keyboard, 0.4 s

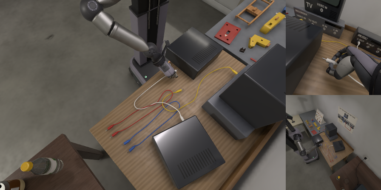R 158 747 454, 44 87 22, 48 -2 -88, 2, tips 14 27 90, 15 48 91, 6 37 57, -9 34 52. Base. Camera 1560, -1 92 40, 100 2 0

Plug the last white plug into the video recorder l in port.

> d5 r46 s37 i4 e15 l6 x2 middle 0 0 -2 ring 0 0 -1
